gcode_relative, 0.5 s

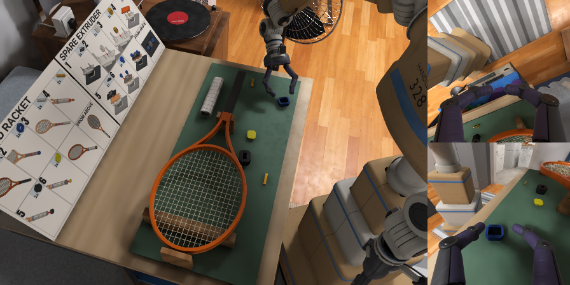R 260 -408 54, 6 89 -46, 100 -6 1, 48, tips 0 -33 146, 0 32 146. L 330 247 180, 0 0 -100, 82 57 0, 18, tips 0 18 130, 0 -17 130. Base. Camera 696 386 975, -14 -56 -82, -97 23 0

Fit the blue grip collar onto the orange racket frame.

T1 G91 G1 X-6.1 Y-10.1 Z-1.6 A-0.2 B0.1 C1.3 S48.5
T2 G91 G1 X0.0 Y0.0 Z0.0 A0.0 B0.0 C0.0 S18.0
